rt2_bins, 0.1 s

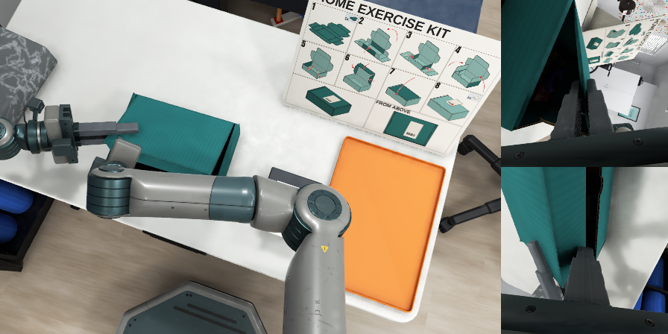R 479 258 858, 36 36 -86, -93 11 -34, 0. L 544 256 865, 46 -86 -24, 46 -1 89, 9. Base. Camera 317 -93 1767, 25 9 -96, 33 -94 0

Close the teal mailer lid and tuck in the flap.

0 126 128 125 128 128 128 255 127 128 125 129 120 128 246 128 128 128
